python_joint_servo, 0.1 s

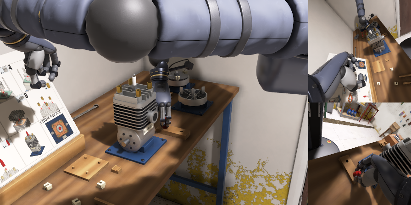R joints 77 48 -114 101 115 -40 -74, 405 -144 840, 0 -1 -100, -27 96 -1, 10, tips 15 33 125, 25 59 126, 6 57 125, -10 40 60, -21 41 54. L joints 97 43 -97 69 130 -73 -68, 599 211 1093, 0 0 -100, -2 100 0, 12, tips 17 -28 106, 17 -67 108, 7 -43 74, -10 -40 66, -22 -39 59. Torso joints 754. Base. Camera 176 841 1380, 24 -88 -42, -97 -25 -1
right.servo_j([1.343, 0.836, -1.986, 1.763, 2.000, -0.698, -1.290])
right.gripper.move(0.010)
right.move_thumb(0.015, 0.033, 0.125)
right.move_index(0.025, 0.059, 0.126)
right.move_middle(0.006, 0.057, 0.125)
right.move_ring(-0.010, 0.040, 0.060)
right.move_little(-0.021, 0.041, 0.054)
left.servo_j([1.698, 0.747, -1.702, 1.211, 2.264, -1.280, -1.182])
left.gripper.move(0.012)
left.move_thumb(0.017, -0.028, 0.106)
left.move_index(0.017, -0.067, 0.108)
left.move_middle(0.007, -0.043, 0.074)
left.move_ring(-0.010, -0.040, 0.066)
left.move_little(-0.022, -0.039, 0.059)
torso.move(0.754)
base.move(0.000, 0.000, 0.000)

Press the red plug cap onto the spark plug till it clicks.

right.servo_j([1.351, 0.841, -1.984, 1.772, 1.998, -0.703, -1.282])
right.gripper.move(0.000)
right.move_thumb(0.016, 0.043, 0.122)
right.move_index(0.023, 0.052, 0.124)
right.move_middle(0.006, 0.053, 0.123)
right.move_ring(-0.010, 0.040, 0.059)
right.move_little(-0.021, 0.041, 0.052)
left.gripper.move(0.013)
left.move_index(0.017, -0.067, 0.107)
left.move_little(-0.021, -0.039, 0.059)
